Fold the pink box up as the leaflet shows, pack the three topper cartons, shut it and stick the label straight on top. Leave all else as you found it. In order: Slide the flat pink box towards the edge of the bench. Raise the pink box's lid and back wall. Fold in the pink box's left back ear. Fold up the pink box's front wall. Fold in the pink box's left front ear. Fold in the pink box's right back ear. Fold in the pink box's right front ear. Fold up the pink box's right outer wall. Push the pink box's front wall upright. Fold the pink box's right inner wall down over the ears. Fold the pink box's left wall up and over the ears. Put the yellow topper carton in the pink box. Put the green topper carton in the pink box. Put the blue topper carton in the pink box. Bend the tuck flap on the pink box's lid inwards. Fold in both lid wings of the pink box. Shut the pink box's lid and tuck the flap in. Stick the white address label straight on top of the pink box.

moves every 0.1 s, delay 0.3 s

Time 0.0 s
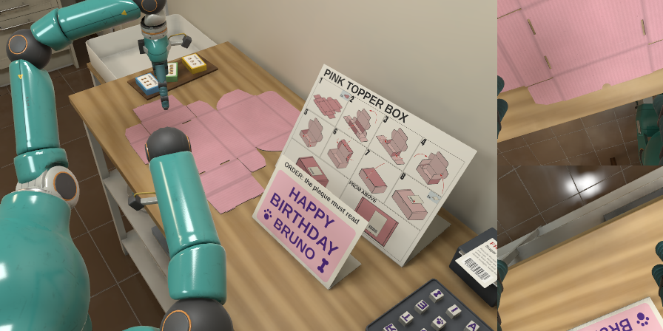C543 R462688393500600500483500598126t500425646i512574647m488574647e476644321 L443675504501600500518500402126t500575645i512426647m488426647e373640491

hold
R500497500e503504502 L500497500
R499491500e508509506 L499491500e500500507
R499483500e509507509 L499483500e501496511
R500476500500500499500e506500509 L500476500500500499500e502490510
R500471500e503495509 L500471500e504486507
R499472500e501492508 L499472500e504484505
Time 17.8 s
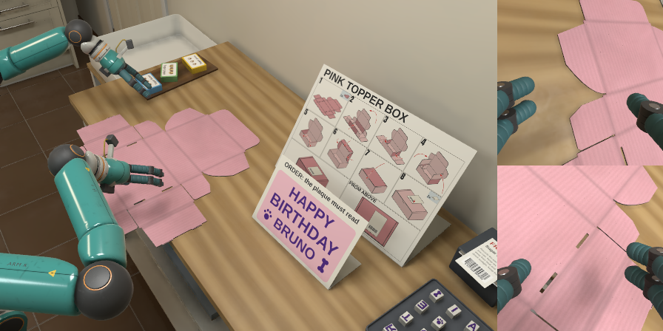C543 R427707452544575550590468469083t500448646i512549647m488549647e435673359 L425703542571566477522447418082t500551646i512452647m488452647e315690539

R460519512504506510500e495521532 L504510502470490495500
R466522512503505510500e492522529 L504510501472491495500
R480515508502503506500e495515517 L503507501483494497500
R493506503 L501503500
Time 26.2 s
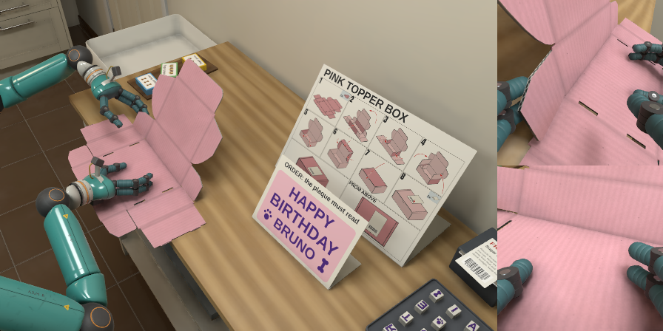C543 R421723473563531571576489436085t500448646i512550647m488550647e414724367 L410710517563547438447468421085t500551645i512449647m488450646e305708535

L508495470506504498500i500502500
L519498473506501498500i500503500
L526503478505498499500
L529507483504496501500
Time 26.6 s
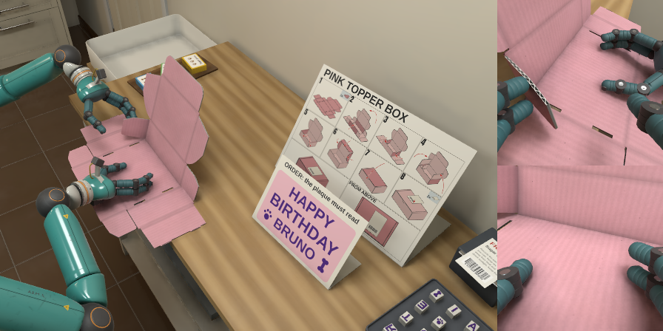C543 R421723473563531571576490436085t500448646i512550647m488551646e414724366 L406707507560550437439477424085t500551645i512448646m488449646e303707536

L531511488502494501500
L530512492501492500500
Rt500497500 L519509497
L505503501
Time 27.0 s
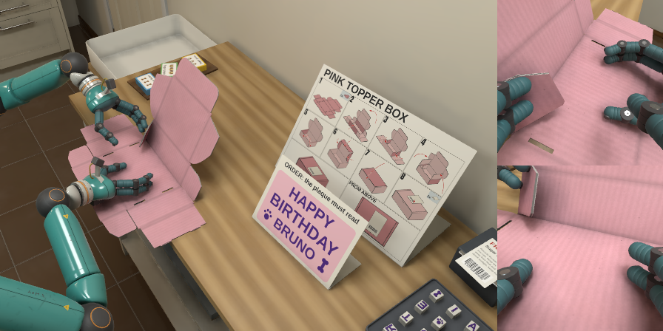C543 R421723473563531571576490436085t500448645i512550647m488550646e414724366 L417708497562554443442483420084t500551645i512450646m488449646e311707534

L487496507499503500500i500499500
L473490513499506500500
L467488518499507499500
L467489521498507499500
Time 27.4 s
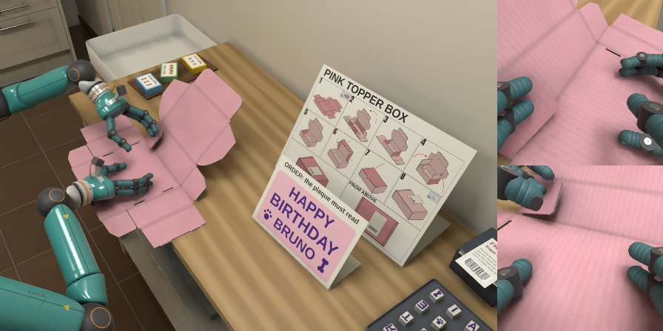C543 R421723473563531571577490436085t500448646i512550647m488550646e414724366 L421710497565554446446483418084t500551645i512450646m488450646e315708532

L469491526496505500500
L473494528495502501500
Rm500495501 L484498519496501501500
Rt500498499 L495500508
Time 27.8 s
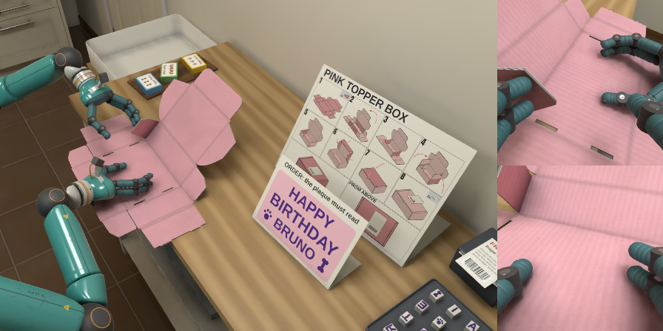C543 R421723473563531571577490437085t500448646i512550647m488550646e414724366 L407705506560551439439481423084t500551645i512450646m488450646e304706536

hold
Rm500494501
hold
hold
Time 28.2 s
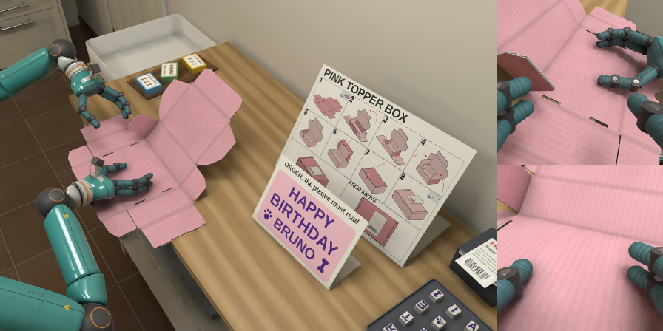C543 R421723473563532571576489436085t500448645i512550647m488551647e414724367 L403704511559550437438478425084t500551645i512450646m488450646e301706537

Rt500497500 L502501500
Rt500497501 L503502501
hold
Rt500498501
hold
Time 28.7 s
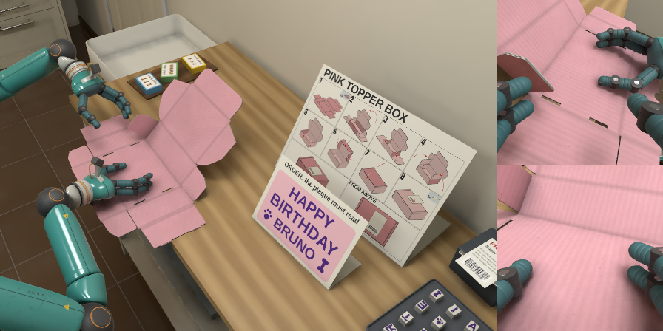C543 R421723473563532571576489436085t500448645i512550647m488551647e414724367 L403704511559550437438478425084t500551645i512450646m488450646e301706537

hold
R500502500 L480507497499500497500
R500490501495500503500 L459514493498501494500
R502483505490501507500e511482523 L450515487497502493500
R505481508484502512500t500501500m500501500e515473536 L451511479497502492500
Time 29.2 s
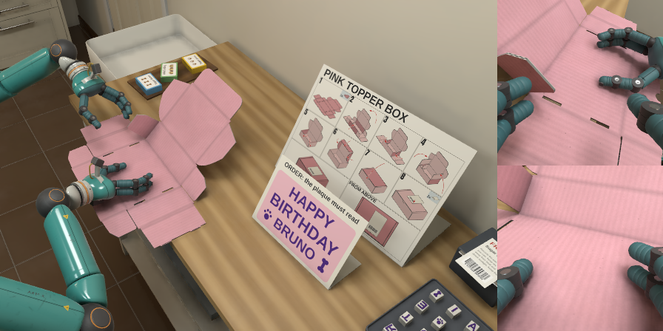C543 R421722473563532571577490437085t500448646i512550647m488551647e415724367 L403704510559549437438478425084t500551645i512450646m488450646e298707537

R507485509480502516500m500504499e513470541 L455510472497502492500
R507488509479501517500m500505499e509472541 L459509468497502493500
R508493512480501517500e505474538 L462506464497502493500
R509502514480500518500t500501500 L465507460497502493500
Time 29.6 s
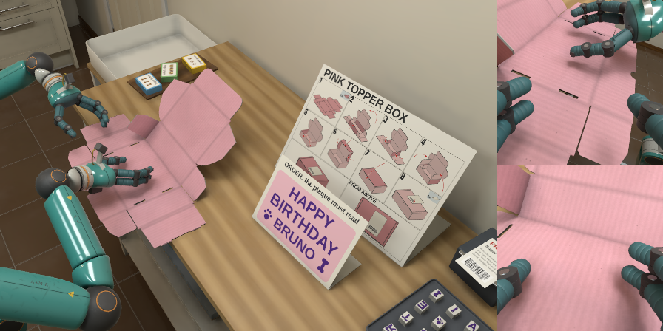C543 R423717475558552563577489437084t500447646i512550647m488546647e420714379 L382710504563540434435483426084t500551645i512450646m488450646e274716531

R511505516481500518500 L472510458497502493500
R511507515483500517500 L478515455497502493500
R507511510490500511500 L488521455497502492500
R502515503496500504500 L499525455497502492500
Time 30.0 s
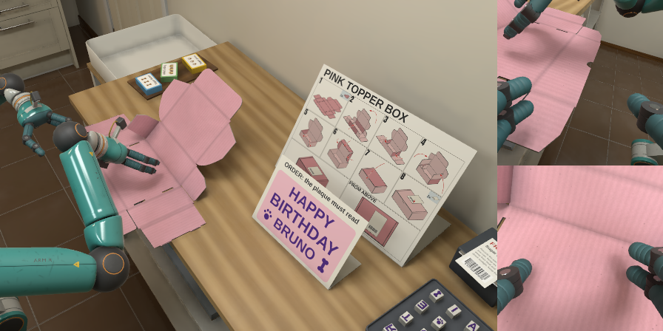C543 R426715479544578545578491439085t500448646i512550647m488550647e421706391 L367712491566532432432486428084t500551645i512450646m488450646e260722522

R500515499 L511528458497502493500
R501511500 L519530462498502493500
R501509500 L527530468498502493500
R500511500 L535527475498501493500
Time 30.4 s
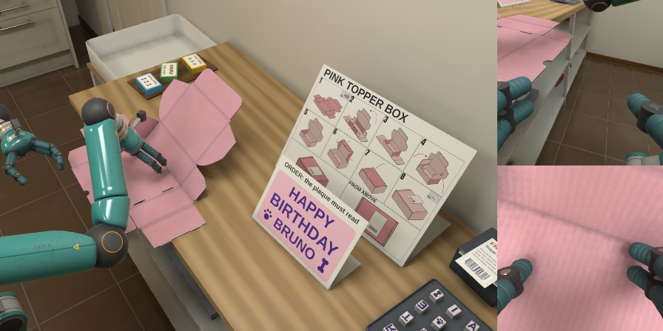C543 R429721483529590531580495440085t500448646i512550647m488550646e420703399 L362722469567520429429492431084t500551645i512450646m488450646e252734504

L542518488498501493500
R501511500m500499501 L544509500498501493500
L530503504498501496500
hold
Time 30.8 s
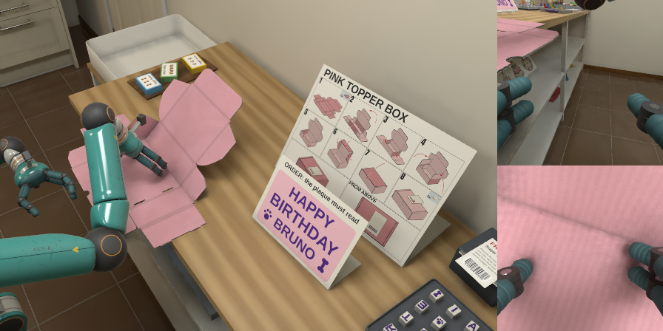C543 R428722483530590532580495440085t500449646i512550647m488551646e419704399 L372732457567511427427497432084t500551645i512450646m488450646e260741495

Rt500499500
Rm500498502
hold
hold
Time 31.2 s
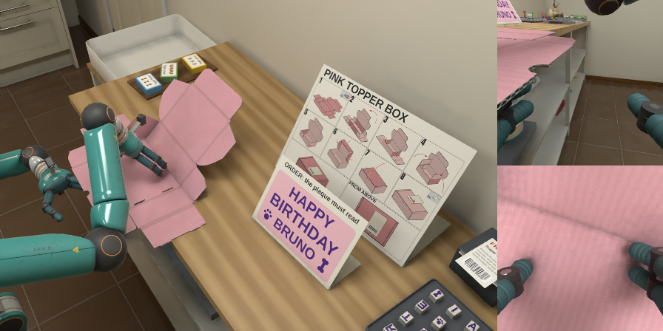C543 R428722483530590532580495440085t500449646i512550647m488552646e419704399 L385734456566505425425500434084t500551645i512450646m488450646e272745494

hold
hold
hold
R501512500t500499500 L499486500
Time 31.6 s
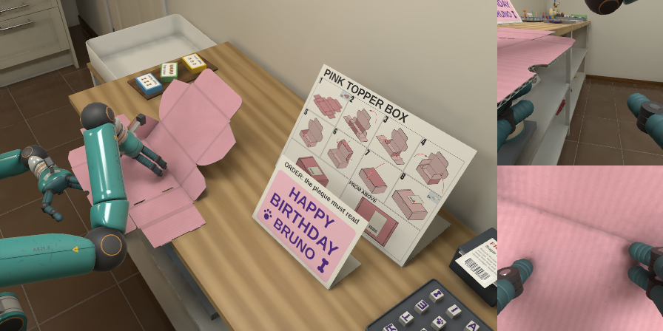C543 R428722483531590532579494439085t500449645i512550647m488551646e419704399 L384734456567505426425500433084t500551645i512450646m488450646e272745494

R501514500m500498501 L498472499501500500500
L500465500502500501500
L505465503503500502500e516493520
Rm500497501 L512467508504500503500
L519472512506500504500
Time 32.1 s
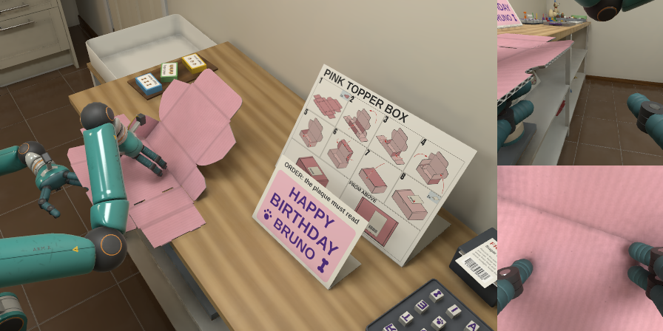C543 R428722483531590532579494439085t500449645i512550647m488551646e419704399 L384729456567506426425500433085t500551645i512449646m488450646e273744496

L525479516507500505500
Rm500496502 L528486519508500505500i500495500
L529495519507500505500
Rt500498501 L526502518505500504500
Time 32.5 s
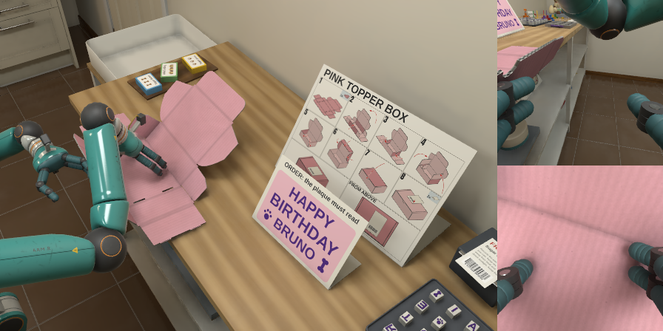C543 R428722483530590533579495439085t500449645i512550647m488552646e419704399 L388715458566513426425499433083t500551645i512453647m488450646e282740506

L517504512i500499500m500494500
L505504507i500501500m500492500
Rm500496501 L487506511500500500500i500501500m500491499
L471507518499500499500m500492499
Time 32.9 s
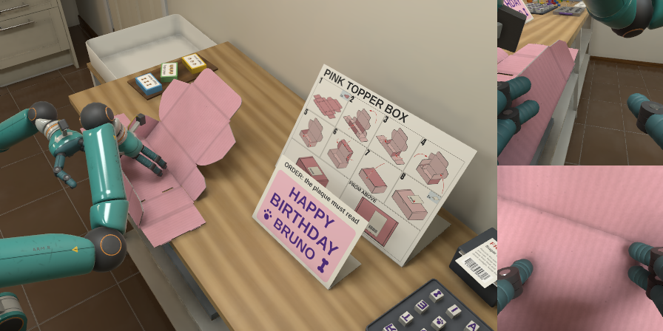C543 R428722483531590532579494439085t500449645i512550647m488551647e419704399 L398712465565523427425500434082t500551645i512449647m488455647e295734515

L464508524497500498500m500493499
L465508527496500497500m500494499
L466509527495500497500
Rm500496501 L466511526496500497500e462505485
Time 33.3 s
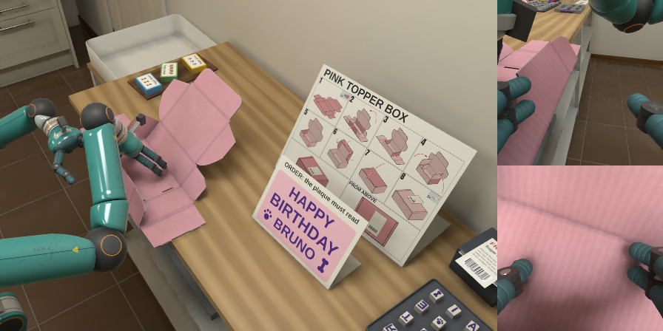C543 R429722483531590532579494439085t500448646i512550647m488551647e419704399 L391713470565522427425501434085t500551645i512449647m488450647e284734516

Rt500499500 L466514524
L467516521500500501500m500501500
R501514500 L469518516506500507500m500503500
L475516512511501511500m500504500
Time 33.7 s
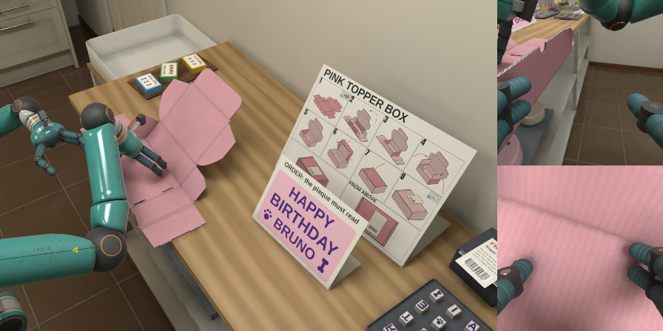C543 R429722483531590532579494440085t500448646i512550647m488551647e419704399 L378715480566516426426500433086t500551645i512450647m488446646e272735512

Rt500499500m500495502 L491503516511502510500
L509489521507503507500
L520482521505503505500
L524482519505504505500
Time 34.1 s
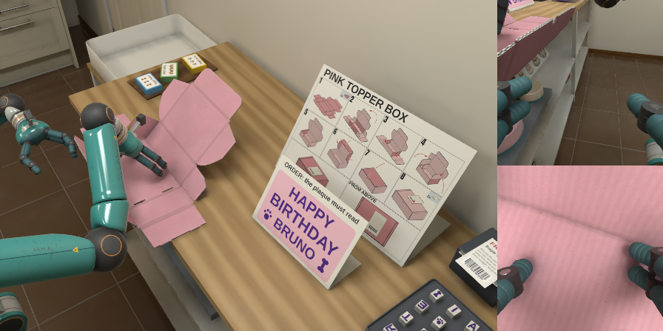C543 R429722483531590532579494440085t500448646i512550647m488551646e419704399 L364722488563530429425500434085t500551645i512450647m488448646e259728515

Rt500499500 L527482513506506505500
L529484505507508505500
Rm500495501 L529487494507509505500i500498499
L526491484507510504500
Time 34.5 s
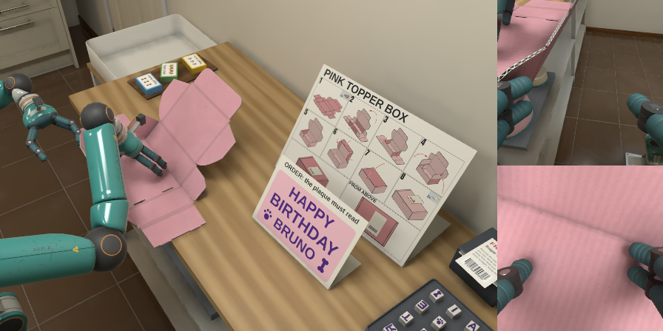C543 R429722483531590532579494439085t500448645i512550647m488551647e419704399 L371716495558539428422500437084t500551645i512450647m488449646e269722525

L518497475506511503500i500497499
L510503470504511503500
L502509469502510502500i500498500
L497513471501509501500i500499501
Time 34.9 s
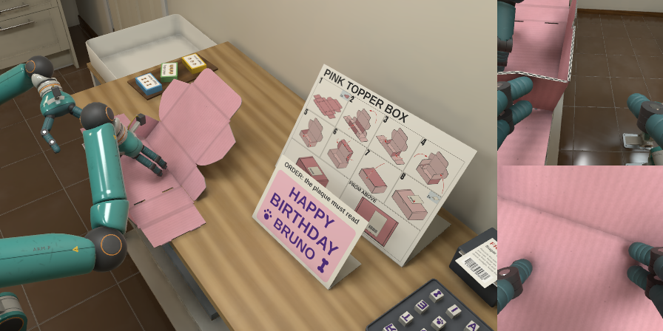C543 R429722483531590532579494439085t500448645i512550647m488551647e419704399 L383710491543551426413501450085t500551645i512450646m488449646e292713534

L497510483501505500500i500500501m500501501
L499503497i500502501
L501495513499497500500i500502500
L502490526498494500500
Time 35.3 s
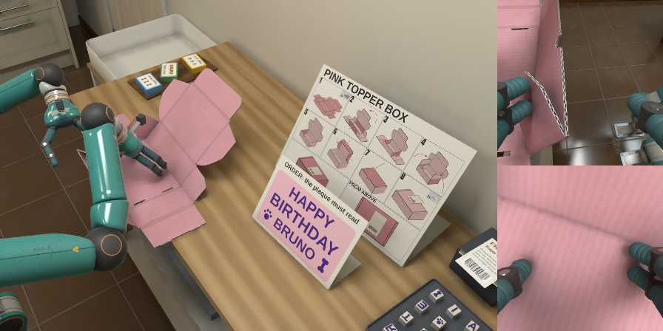C543 R429722483531590532579494439085t500448645i512550647m488551647e419704399 L382713478531555422407500463086t500551645i512447646m488449646e298714532

Rt500500501 L500489532498493499500m500502500
L497490534498493499500m500501500
L492493535498492499500
L489497533498492499500
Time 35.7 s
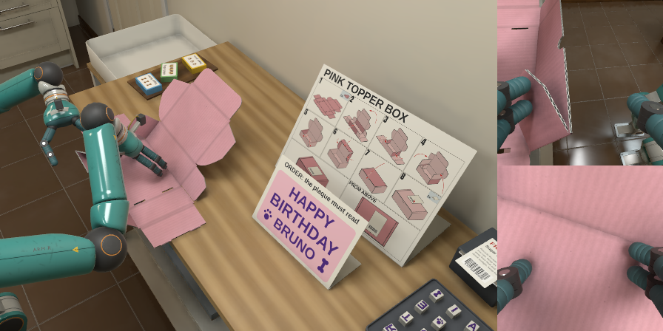C543 R429722483531590532579494439085t500448645i512550647m488550647e419704399 L383710485536554424409500458085t500551645i512449647m488449647e294712534

L492499521498495499500
L498500508
hold
Rt500500499
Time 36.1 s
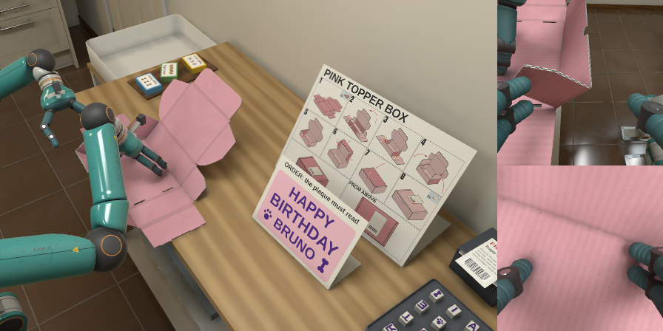C543 R429722483531590532579494439085t500448646i512550647m488551647e419704399 L379708499545551427415500448085t500551645i512450647m488450647e286711535

hold
hold
hold
L502501500
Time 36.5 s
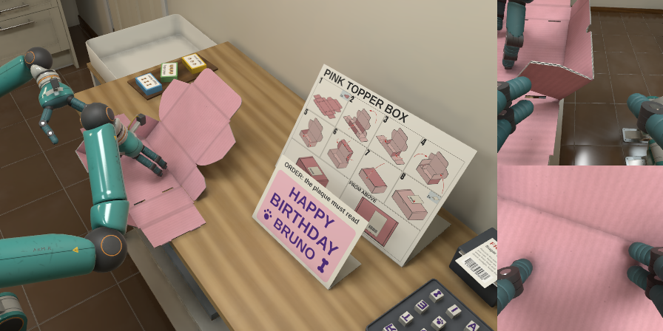C543 R429722483531590532579494439085t500448645i512550647m488551646e419704399 L379707499546550426415500447085t500551645i512450647m488450647e285711535

Rt500501501
hold
L501501501
hold
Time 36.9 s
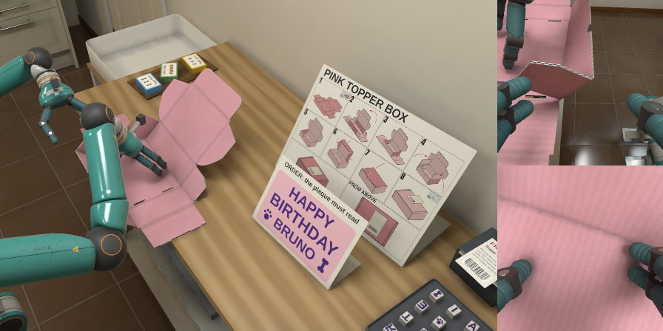C543 R429722483531590532579494439085t500448645i512550647m488551646e419704399 L379707499546550426415500447085t500551645i512450647m488450647e286711535

R501505500 L500491503t500492500i500509500m500508500
R501490499e504491501 L498472506t500488500i500512500m500511500
R506475487505496502500t500501501m500495501e516485482 L507459505502493504500i500512500m500512500
R513465466513489502500m500500499e525491448 L523457500506481509500t500493500i500511500m500512500
R519468448517484502500t500499500m500503499e522504425 L540467493509473513500t500496500i500505500m500505500e532457516
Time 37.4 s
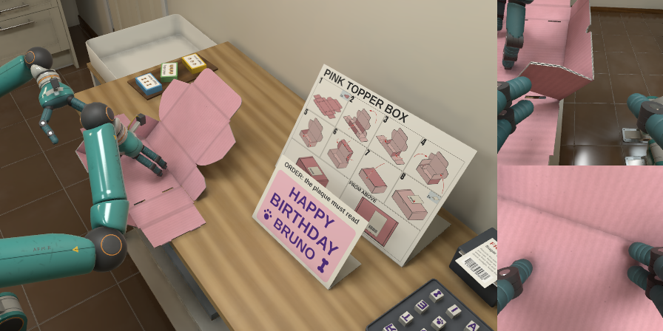C543 R429722483531590531579494439085t500448645i512550647m488550647e419704399 L379706500546550426415500448082t500550645i512451647m488451647e286710535

R522469441519482502500m500504499 L552480490509470514500t500496500i500505500m500505500e548461509
R528477448518484505500t500500499 L557496489508469515500t500496500
R538487459516488510500 L557508488508468514500
R546497468514492513500 L550523488509469514500t500489498i500509498m500510498
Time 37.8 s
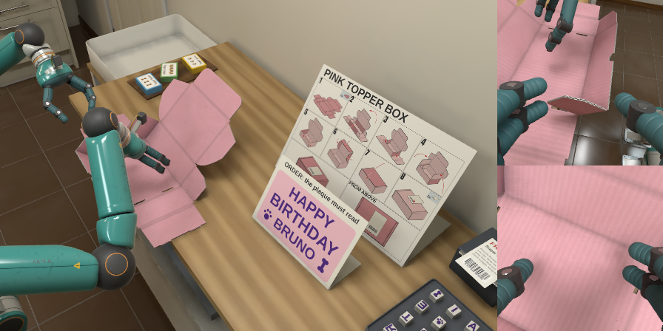C543 R433709471523585548587504451083t500449646i512550647m488547647e427701381 L388690500555561443430496429058t500539645i512464647m488464647e294695542

R550501472514494514500 L540539489509469514500t500496499i500503499m500504499
R549509482514494515500 L528551491509468515500t500500501i500499500m500499500
R545519499513494515500 L515558493509469515500t500504501i500496501m500496501
R526525518513494515500 L507552496507476511500
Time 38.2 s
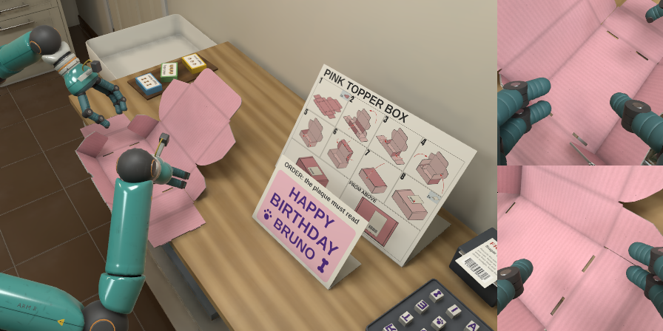C543 R450702451501570572592527473084t500449645i512550647m488550647e425706353 L413694495557580482474497403045t500532645i512469646m488470646e325683537

R500523533513494514500 L502537499504488505500
R486515532510496511500 L499522500
R489507517505498505500 L498514500
L499510499
